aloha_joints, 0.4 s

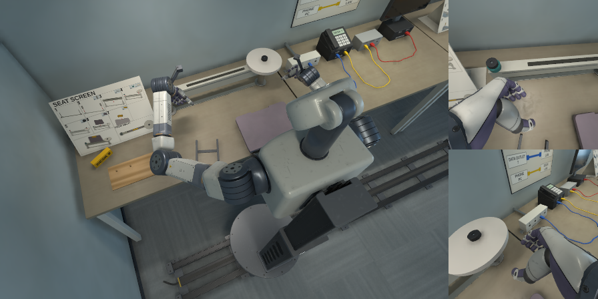R joints 19 38 -14 104 13 -71 99, 632 -351 956, 55 37 -75, 47 -88 -9, 58, tips 15 12 124, 21 85 126, 4 85 126, -12 84 122, -28 86 110. L joints 52 33 -34 76 62 -84 48, 647 203 985, -28 -56 -78, -89 -16 43, 54, tips 15 -11 125, 21 -79 126, 4 -82 125, -12 -84 121, -28 -85 109. Torso joints 751. Base. Camera -175 377 1962, 45 -20 -87, -40 -92 1
[0.901, 0.570, -0.590, 1.325, 1.086, -1.463, 0.835, 0.56, 0.015, -0.011, 0.125, 0.021, -0.079, 0.126, 0.004, -0.082, 0.125, -0.012, -0.084, 0.121, -0.028, -0.085, 0.109, 0.335, 0.669, -0.248, 1.818, 0.235, -1.247, 1.720, 0.61, 0.015, 0.012, 0.124, 0.021, 0.085, 0.126, 0.004, 0.085, 0.126, -0.012, 0.084, 0.122, -0.028, 0.086, 0.110, 0.751, 0.000, 0.000, 0.000]

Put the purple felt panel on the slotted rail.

[0.803, 0.499, -0.624, 1.484, 1.053, -1.594, 1.387, 0.60, 0.015, -0.011, 0.125, 0.021, -0.083, 0.126, 0.004, -0.083, 0.125, -0.012, -0.085, 0.121, -0.028, -0.085, 0.109, 0.183, 0.762, -0.071, 1.759, 0.684, -1.240, 1.654, 0.60, 0.015, 0.011, 0.124, 0.021, 0.083, 0.126, 0.004, 0.083, 0.125, -0.012, 0.085, 0.122, -0.028, 0.085, 0.110, 0.751, 0.000, 0.000, -0.001]
